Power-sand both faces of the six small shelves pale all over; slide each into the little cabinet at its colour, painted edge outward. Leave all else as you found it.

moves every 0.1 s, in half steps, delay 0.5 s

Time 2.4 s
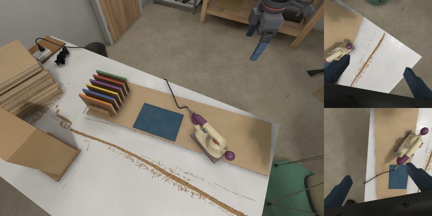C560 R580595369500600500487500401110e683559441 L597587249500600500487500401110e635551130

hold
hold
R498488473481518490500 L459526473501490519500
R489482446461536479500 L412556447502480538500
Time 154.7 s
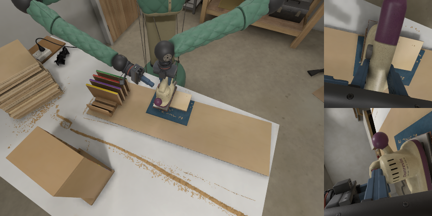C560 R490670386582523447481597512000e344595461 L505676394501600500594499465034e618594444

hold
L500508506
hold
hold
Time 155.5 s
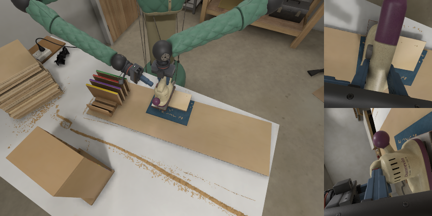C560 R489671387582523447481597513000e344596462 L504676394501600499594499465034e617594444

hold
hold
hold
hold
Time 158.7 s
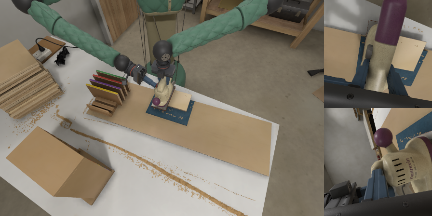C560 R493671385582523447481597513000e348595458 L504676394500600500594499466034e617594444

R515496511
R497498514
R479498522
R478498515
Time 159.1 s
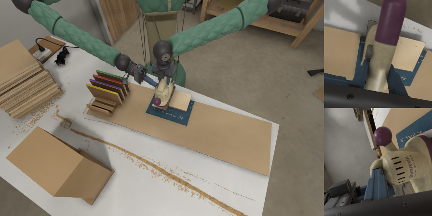C560 R494671387581523447481597513000e348594457 L504676394501600500594499467035e617594444

hold
R502496504
hold
hold
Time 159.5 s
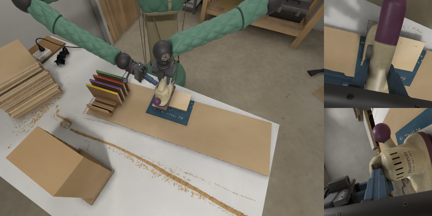C560 R493671389581523446481597513000e347594459 L504676394501600500594499466034e617594444

hold
R501496502
R499496503
hold
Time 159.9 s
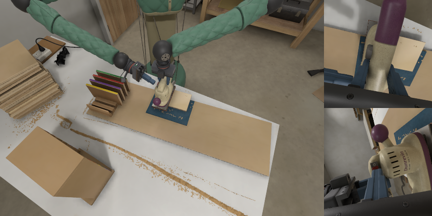C560 R491671390582523447481597513000e345594460 L504676394501600500594499466034e617594444

hold
hold
R505496511500506500510 L499502507
R504496520501514502500 L499494507
R505496535503528503500e530472473 L500478506
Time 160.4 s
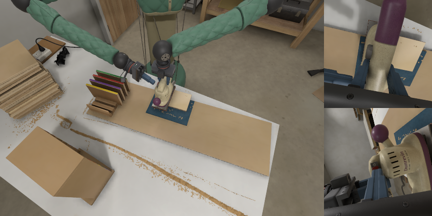C560 R491671390582523447481597513000e344595461 L504676394501600500594499466034e617594444

R505496545504538505515e529496475 L502462506
R504498557504546505500e524520475 L516450498
R501502562507546506510 L532454489
R503498561507548506500e543542461 L562458471
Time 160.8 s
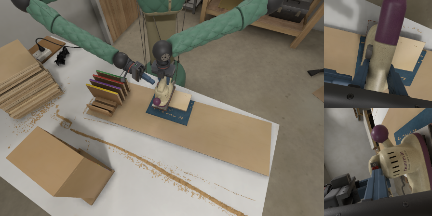C560 R491671391580523445481597513000e346592460 L504676394501600499594499466034e617594444

R510506556507546506511e555554454 L586478461
R518510551506546504500e577552441 L603486450
R530510546505546502512e603550430 L607488446
R540514544506546500500e618558429 L612488446
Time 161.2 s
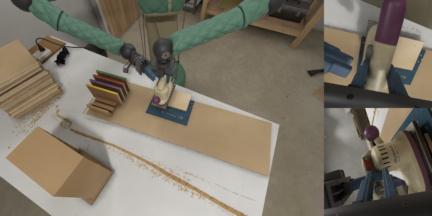C560 R491671400561527425484596522028e351591455 L505671394500600501594500465034e620591446

R547516541506542500513 L609488449
R550518542506544500500 L611488449
R546514540504542500513 L602486452
R534510531504530500500 L575486467e515506511
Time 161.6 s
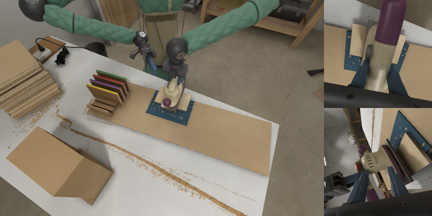C560 R493672412532533411489594531050e366602443 L524669385500600500594500465034e631591452

R520504518502518499500e549532489 L541486483e499504503
R509502511502512499500e532518494 L520484490e493506494
R507502512500510500500 L518486491e490510491
R509502511500510500500 L522488491e493510494
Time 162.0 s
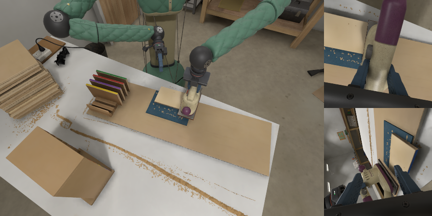C560 R502676420503538408500592538075e392617432 L547669373500600500594500465034e641592458

R519504516504508498500e553472481 L524488490e493506494
R522506517504508498500e588398462 L523488488e491506495
R513500512502512499509e613354461 L528488489e493506492
R513502516503522501500e625374473 L543486483e493506494
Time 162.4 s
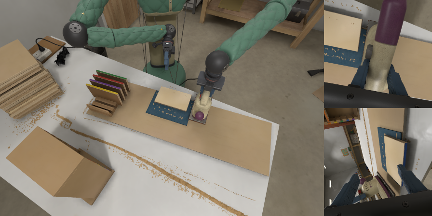C560 R507678424490540409505591540078e401622430 L557669368500600500594500465034e643592460

R519508525504528500512e637406486 L549486478e495508498
R519506525504524500500e605440494 L541484479e491508495
R511502517503516501500e560470499 L523486488e490508491
R502500510e522494500 L505486496e487510490
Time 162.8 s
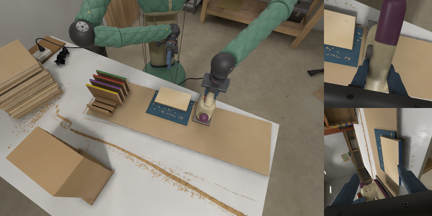C560 R511679426485542410508591541078e419605424 L562669366500600500594500465034e645592461

Re504498500 Le489508489
hold
L500488504500500500500
L502488504
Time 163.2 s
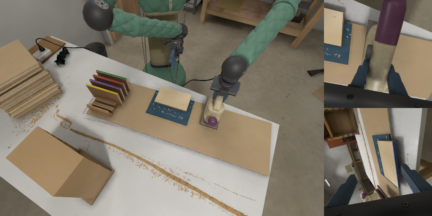C560 R515681430470543415514590541090e441591422 L572669361500600500594500465034e646592462

hold
R498500501 L501486502
R496500502
hold
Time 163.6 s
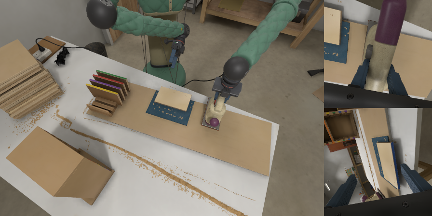C560 R515681431469543415514590541090e442591422 L572669361500600500594500465034e646592462

hold
hold
hold
hold
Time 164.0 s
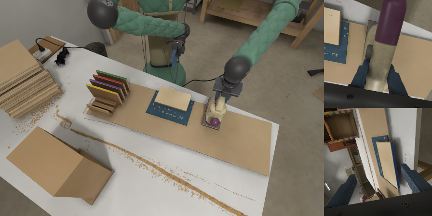C560 R516681430469543415514590541090e442591422 L573669361500600500594500465034e647592463

R501506493e516486502
R507516480496500500500e536472503
R516532459492500501500e542490502
R524546441490500502500e542516502
R524554432489502505500e539534501
